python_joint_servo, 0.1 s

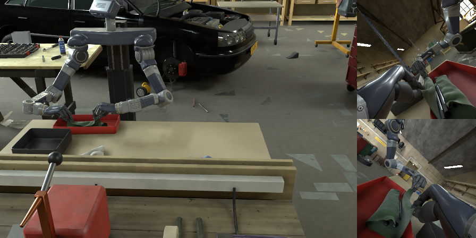R joints 56 42 -55 69 112 -94 -88, 470 -172 907, 5 67 -74, 1 75 67, 0, tips 13 39 124, 20 48 125, 7 49 126, -10 42 56, -22 42 51. L joints 37 39 -61 80 107 -66 -77, 474 -24 926, 5 -67 -74, 0 74 -67, 0, tips 15 -40 125, 26 -47 124, 8 -48 126, -10 -43 56, -22 -41 51. Torso joints 559. Base. Camera 2220 527 1744, -90 -5 -43, -5 100 -1
right.servo_j([0.971, 0.726, -0.966, 1.196, 1.960, -1.634, -1.543])
right.gripper.move(0.000)
right.move_thumb(0.013, 0.039, 0.124)
right.move_index(0.020, 0.048, 0.125)
right.move_middle(0.007, 0.049, 0.126)
right.move_ring(-0.010, 0.042, 0.056)
right.move_little(-0.022, 0.042, 0.051)
left.servo_j([0.640, 0.675, -1.071, 1.404, 1.873, -1.147, -1.341])
left.gripper.move(0.000)
left.move_thumb(0.015, -0.040, 0.125)
left.move_index(0.026, -0.047, 0.124)
left.move_middle(0.008, -0.048, 0.126)
left.move_ring(-0.010, -0.043, 0.056)
left.move_little(-0.022, -0.041, 0.051)
torso.move(0.559)
base.move(0.000, 0.000, 0.000)

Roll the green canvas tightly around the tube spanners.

right.servo_j([0.986, 0.713, -0.965, 1.217, 1.950, -1.629, -1.545])
right.move_thumb(0.019, 0.066, 0.112)
right.move_index(0.020, 0.036, 0.120)
right.move_middle(0.005, 0.035, 0.117)
right.move_ring(-0.010, 0.043, 0.056)
right.move_little(-0.021, 0.041, 0.052)
left.servo_j([0.670, 0.656, -1.078, 1.434, 1.856, -1.149, -1.339])
left.move_thumb(0.018, -0.068, 0.112)
left.move_index(0.019, -0.035, 0.119)
left.move_middle(0.004, -0.035, 0.118)
left.move_little(-0.021, -0.041, 0.051)
